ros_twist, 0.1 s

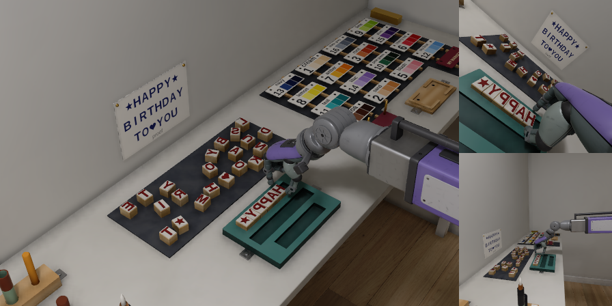R 701 56 846, 0 0 -100, 99 14 0, 14, tips 15 24 121, 15 72 123, 7 33 73, -8 28 67, -17 31 58. Base. Camera 38 776 1743, 58 -51 -64, -67 -74 -2

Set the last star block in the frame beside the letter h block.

twist: {linear: {x: 0.041, y: 0.128, z: 0.058}, angular: {x: 0.08, y: -0.01, z: -0.12}}
gripper: {position: 0.016}
thumb: {thumb_x: 0.000, thumb_y: 0.000, thumb_z: 0.000}
index: {index_x: 0.001, index_y: 0.014, index_z: 0.000}
middle: {middle_x: 0.000, middle_y: -0.017, middle_z: 0.029}
ring: {ring_x: 0.009, ring_y: 0.001, ring_z: 0.012}
little: {little_x: -0.003, little_y: -0.011, little_z: -0.015}
cmd_vel: {linear: {x: 0.000, y: 0.000}, angular: {z: 0.00}}
